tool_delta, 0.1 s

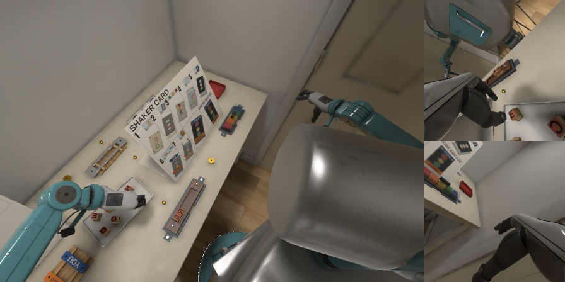R 431 597 560, 5 92 38, -46 -32 83, 96, tips 15 -12 123, 21 106 124, 4 106 125. L -226 646 176, 1 95 32, -100 0 1, 18, tips 15 -24 124, 15 -70 125, 6 -43 74. Base. Camera 1528, 4 84 54, 100 -4 0

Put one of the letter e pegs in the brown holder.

R500500500t500500500i500500500m500500500 L505517516502494506501t500500500i500501500m500500500 B500500500
